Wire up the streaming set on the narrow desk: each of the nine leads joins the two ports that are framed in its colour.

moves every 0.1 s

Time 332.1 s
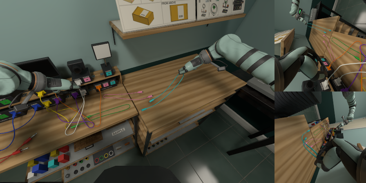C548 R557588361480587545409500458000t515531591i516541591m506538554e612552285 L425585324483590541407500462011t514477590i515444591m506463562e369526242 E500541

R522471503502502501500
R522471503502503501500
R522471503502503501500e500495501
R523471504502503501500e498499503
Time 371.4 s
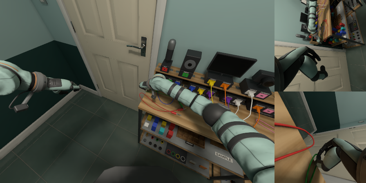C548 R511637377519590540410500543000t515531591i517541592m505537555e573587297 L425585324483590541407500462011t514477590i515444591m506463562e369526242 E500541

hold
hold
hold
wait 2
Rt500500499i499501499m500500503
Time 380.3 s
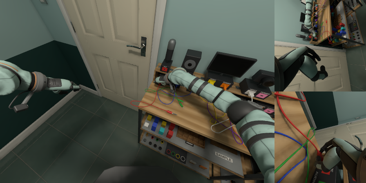C548 R537629380518591538410499543003t515528590i515549591m505538553e591579294 L425585324483590541407500462011t514477590i515444591m506463562e369526242 E500541

Rm500500501
Rm500499502
Rm500499502
hold
hold
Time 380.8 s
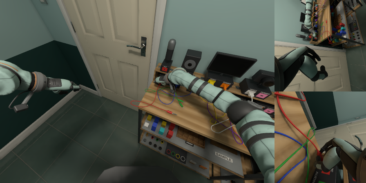C548 R537629380518591538410500543003t515527590i515550592m505537555e591579294 L425585324483590541407500462011t514477590i515444591m506463562e369526242 E500541

R501497500500496500500
R502497502500493500500
R502497502500494500500
R501497501501495500500
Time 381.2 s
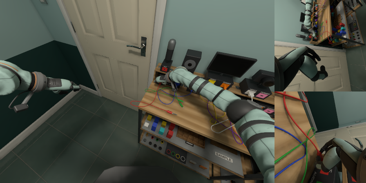C548 R537628381515591540407500536003t515527590i515550592m505537555e590578295 L425585324483590541407500462011t514477590i515444591m506463562e369526242 E500541

R501497500
R501498499500499500500
hold
hold
hold
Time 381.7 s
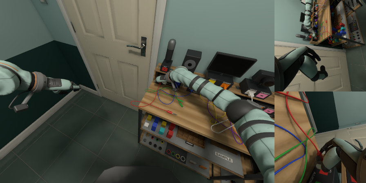C548 R537628381514590540406500534003t515527590i515550592m505537555e590578295 L425585324483590541407500462011t514477590i515444591m506463562e369526242 E500541

R501499500t500505498i501495497
R502499502500499499500t500507498i501493497m500500499
R502499503t500507497
R502498502t501507497m500501498
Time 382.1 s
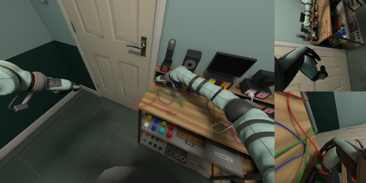C548 R538629382515590540406501533003t514528590i515549592m506537554e589578295 L425585324483590541407500462011t514477590i515444591m506463562e369526242 E500541

R502498502
R502498502
R502498501
hold
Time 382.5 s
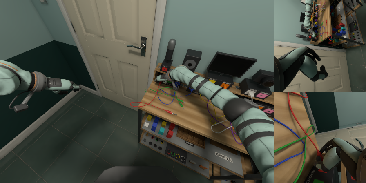C548 R539628384515590540406501533003t515528590i515549592m505538553e588578296 L425585324483590541407500462011t514477590i515444591m506463562e369526242 E500541

hold
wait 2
R500498499t501509496i502492495
Ri502491495
R501498501t501510496
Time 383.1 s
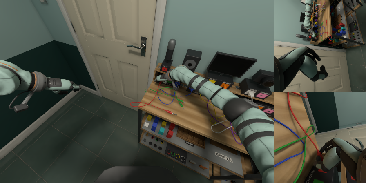C548 R539628384515590540406501533003t515528590i516549591m505538553e588578296 L425585324483590541407500462011t514477590i515444591m506463562e369526242 E500541

R502499502
R502499502
R502498503
R503498504
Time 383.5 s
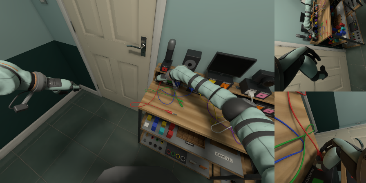C548 R539628385515590540406500533003t516528590i516549591m505538553e586578297 L425585324483590541407500462011t514477590i515444591m506463562e369526242 E500541

R504498505
R504499506t500512494i502489494
R504499506t500514493i502487493
R504499505500499500500t500516491i501485491
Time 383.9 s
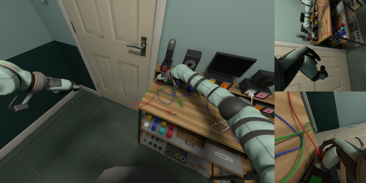C548 R540628388515590540406501533003t517528590i520549592m505538553e584578298 L425585325483590541407500462011t514477590i515444591m506463562e369526243 E500541

R504499504500498500500t500518490i499484490
R504499504500498500500t500519489i502483488
R504499505500498500500i504482488
R505499506t500520488i504482488
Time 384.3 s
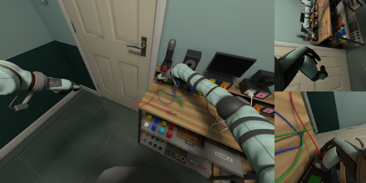C548 R541628389513590541405501530002t518528590i516548591m505538553e583578299 L425585325483590541407500462011t514477590i515444591m506463562e369526244 E500541

R506499507500499500500
R505499506500498500500
R505498505
R505498505
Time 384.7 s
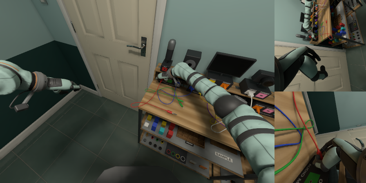C548 R541628391512590541404501527002t518529590i515549591m505538553e580577300 L425585325483590541407500462011t514477590i515444591m506463562e369526243 E500541

R505499505500500500500
hold
hold
hold
hold
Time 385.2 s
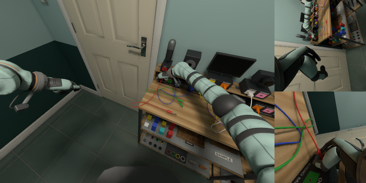C548 R542628391512590541404501527002t518529590i515549591m505538553e579577301 L425585325483590541407500462011t514477590i515444591m506463562e369526244 E500541

hold
R502498501
R501498499
R501499498
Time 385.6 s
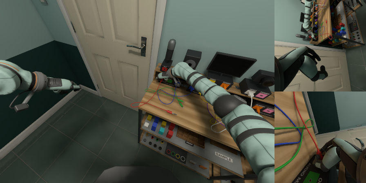C548 R541628391512590541404501527002t518529590i515549591m505538553e580577300 L425585325483590541407500462011t514477590i515444591m506463562e369526243 E500541

R501499497t499515492i503486491
Rt500505498i501494498
Rt501499500i500499500
Rt501499500i500501500
